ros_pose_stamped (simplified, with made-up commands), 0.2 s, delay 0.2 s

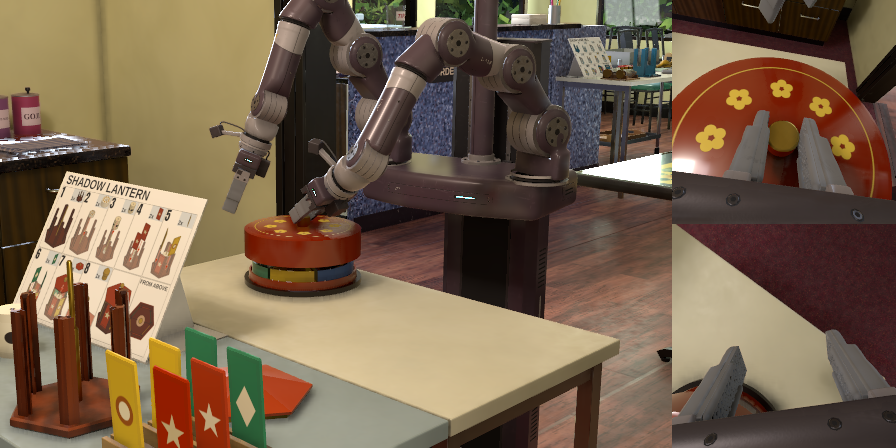R 371 -383 135, 23 -30 -93, -81 -59 -1, 76. L 404 -165 144, -16 -79 -59, -98 20 0, 29. Base. Camera 1978 1005 583, -80 -55 -23, -57 82 0
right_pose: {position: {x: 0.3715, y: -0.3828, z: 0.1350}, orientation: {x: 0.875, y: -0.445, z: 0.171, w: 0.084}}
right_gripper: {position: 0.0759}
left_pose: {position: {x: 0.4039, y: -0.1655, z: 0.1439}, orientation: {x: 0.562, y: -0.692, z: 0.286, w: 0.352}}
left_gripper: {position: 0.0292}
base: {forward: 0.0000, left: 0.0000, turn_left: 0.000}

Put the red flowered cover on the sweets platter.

right_pose: {position: {x: 0.3712, y: -0.3823, z: 0.1352}, orientation: {x: 0.875, y: -0.445, z: 0.171, w: 0.084}}
left_pose: {position: {x: 0.4037, y: -0.1664, z: 0.1412}, orientation: {x: 0.558, y: -0.693, z: 0.289, w: 0.354}}
left_gripper: {position: 0.0196}
